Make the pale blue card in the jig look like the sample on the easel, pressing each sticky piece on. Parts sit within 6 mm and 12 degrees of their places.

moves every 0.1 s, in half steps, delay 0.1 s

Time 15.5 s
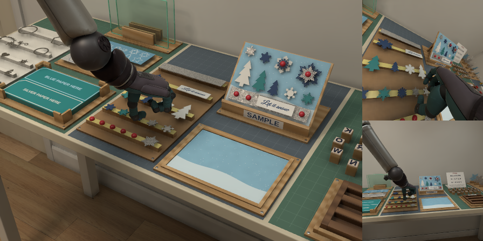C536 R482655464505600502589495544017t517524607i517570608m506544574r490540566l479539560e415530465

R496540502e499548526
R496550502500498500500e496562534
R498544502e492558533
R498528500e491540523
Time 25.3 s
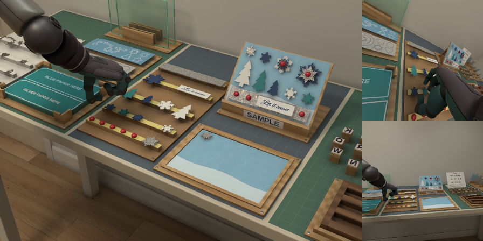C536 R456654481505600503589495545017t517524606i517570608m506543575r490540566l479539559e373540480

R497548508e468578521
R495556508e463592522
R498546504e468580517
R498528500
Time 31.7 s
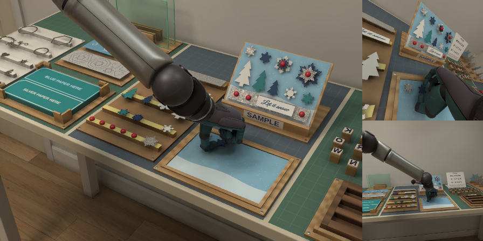C536 R520666449505600502588495546014t517527606i517568607m507543571r490541563l478540556e431566466

R498486498498500504500r500500502l500500501
R496474498497500506500t500499501i500499500r500500502
R483474490495500512500l501500501
R468482480493500513500t500501500
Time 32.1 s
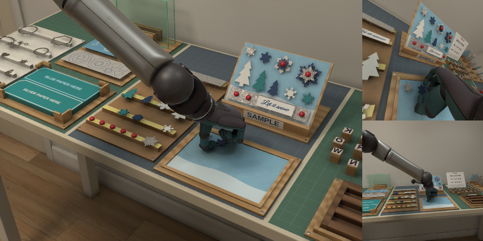C536 R520664449503600501588497546015t517525606i517568607m507543574r490541566l478540558e431564466

R466496480
R475506485l500499501e493502505
R487514493e498516504
R494518497500500502500
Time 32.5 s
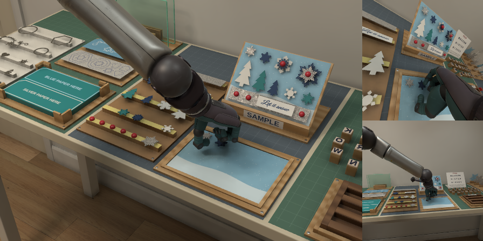C536 R516663447498600498589503546014t517526606i517567607m507543574r490541566l478540559e430563466

hold
hold
Ri500501501l501500501
hold
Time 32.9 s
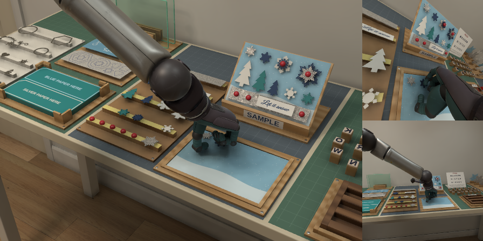C536 R516665446497600499589503546014t517526606i518567607m507543574r490541566l479539560e430564466

Ri500501502
hold
Ri499502502
R496490500i499502502
R496474500t499494500i498509502
R489454511500506500500t498491501i498514502
R479438524500512496500i499510500
R462434550501518494500t499496500i500502499
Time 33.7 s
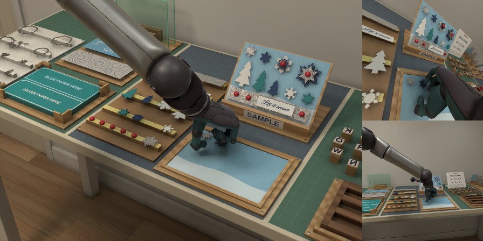C536 R515661447497600499589503545026t516519607i516578609m507543574r490541566l479539560e428560468

R444438572503524494500
R432456591503526492500i500498499
R425476599503528492500t501500500
R430496591503526492500
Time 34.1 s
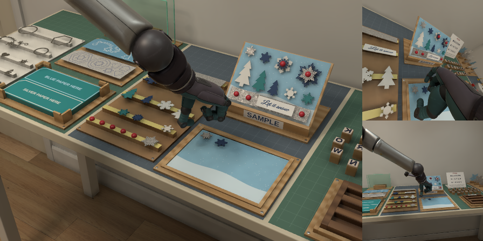C536 R508653458500600500594500534028t515517607i516577608m507543574r490541566l479539560e414551474

R439508578503522494500
R458512554
hold
R489506513
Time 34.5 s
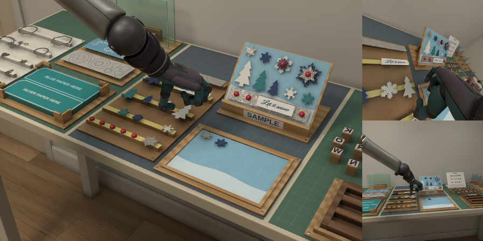C536 R500653469503600501597496525028t516517607i516577607m507543574r490541566l479539560e405550478

hold
hold
hold
hold
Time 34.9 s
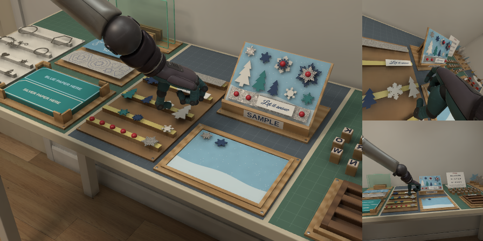C536 R499654471504600501597496524028t516517607i516577607m507543574r490541566l479539560e403550478

R498524504
R497546508
R497556508
R497548506
hold
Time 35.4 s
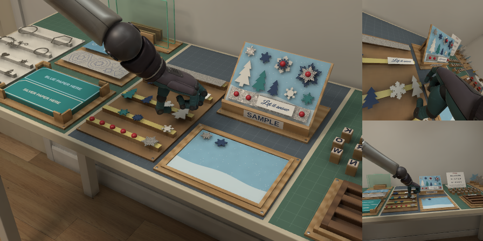C536 R498660472503600501597496524028t516517607i516577607m507543574r490541566l479539560e403556480

R498514500
hold
Rt500506499i500495500
hold
